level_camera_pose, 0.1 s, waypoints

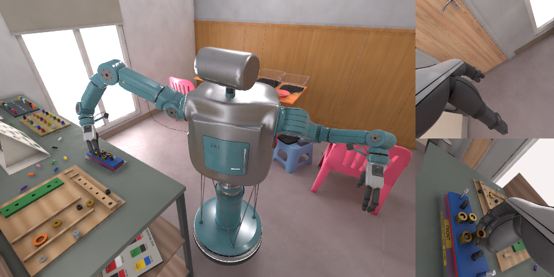R -554 612 804, 6 99 -13, 29 -15 -94, 13, tips 15 31 124, 25 58 126, 6 58 124. L 579 627 527, 0 100 0, 33 0 94, 96, tips 15 12 123, 21 -106 124, 4 -106 125. Base. Camera 676, -1 56 83, 100 1 0
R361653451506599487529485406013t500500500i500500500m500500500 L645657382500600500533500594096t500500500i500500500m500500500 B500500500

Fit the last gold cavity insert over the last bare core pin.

R361653451506599487529486405000t501513496i497493498m500495498
